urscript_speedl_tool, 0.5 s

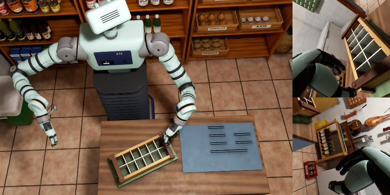R -524 1284 417, -14 91 -39, 59 -24 -77, 24, tips 13 21 105, 18 57 105, 3 57 105. L 71 1310 429, 7 96 -27, 76 12 64, 41, tips 13 -13 105, 18 -66 105, 4 -66 106. Base. Camera 1487, -4 89 45, 100 4 0

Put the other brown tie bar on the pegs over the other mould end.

speedl(in_tool([0.000, 0.000, 0.000, 0.00, 0.00, 0.00]), a=5) # right
rq_move(179) # right
set_thumb([0.000, 0.000, 0.000]) # right
set_index([0.000, 0.000, 0.000]) # right
set_middle([0.000, 0.000, 0.000]) # right
speedl(in_tool([-0.071, 0.058, -0.039, 0.06, -0.31, -0.60]), a=5) # left
rq_move(126) # left
set_thumb([0.000, 0.000, 0.000]) # left
set_index([0.000, 0.000, 0.000]) # left
set_middle([0.000, 0.000, 0.000]) # left
set_base([0.000, 0.000, 0.000])
